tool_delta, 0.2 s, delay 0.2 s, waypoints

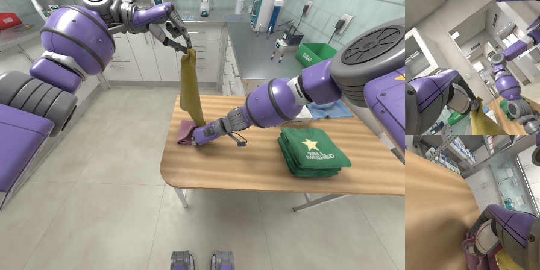R -13 492 352, -23 88 42, -93 -7 -37, 15, tips 14 26 124, 15 68 125, 6 43 71, -10 40 63. L -48 145 433, 69 72 -6, -72 70 6, 0, tips 18 -41 123, 16 -57 125, 6 -45 63, -11 -43 56. Base. Head 0 52. Camera 1309, 0 78 62, 100 0 0

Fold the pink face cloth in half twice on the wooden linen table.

R501499499491501500500t501500500i500500500m500500501r500500501 L500500500500501499500t500485494i503518493m500501500r500500500 B500500500
